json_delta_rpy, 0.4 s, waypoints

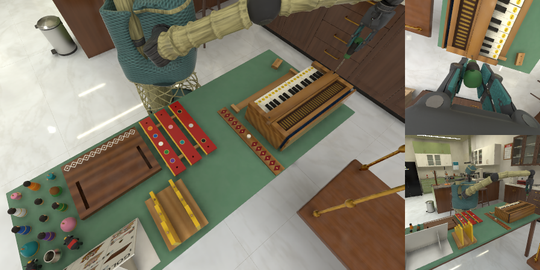R 965 -77 318, -1 1 -100, -76 65 2, 30. Base. Camera 481 -998 890, -12 47 -87, 97 23 -1

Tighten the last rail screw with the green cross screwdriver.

{"arm": {"position": {"x": 4.1, "y": -1.2, "z": 5.2}, "rotation": {"roll": -0.6, "pitch": -0.7, "yaw": 39.0}, "grip": 0.00}, "base": {"forward": 0.1, "left": 0.1, "turn_left": 0.0}}
